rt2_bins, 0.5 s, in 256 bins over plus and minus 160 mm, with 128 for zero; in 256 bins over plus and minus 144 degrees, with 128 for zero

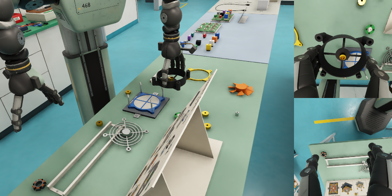R 367 -387 164, -1 0 -100, -41 91 0, 126, tips 0 -75 145, 23 73 146, 0 74 147, -23 73 147. L 430 118 123, 0 -1 -100, 40 -92 1, 115, tips 0 66 146, 23 -62 148, 0 -66 147, -23 -63 148. Base. Camera 1059 -462 573, -68 49 -54, 62 78 -8

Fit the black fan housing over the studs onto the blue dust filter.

0 128 128 128 128 128 128 0 128 128 128 128 128 128 128 128 128 128 128 128 83 54 131 128 128 130 54 128 128 128 128 128 128 128 129 127 128 128 128 128 128 128
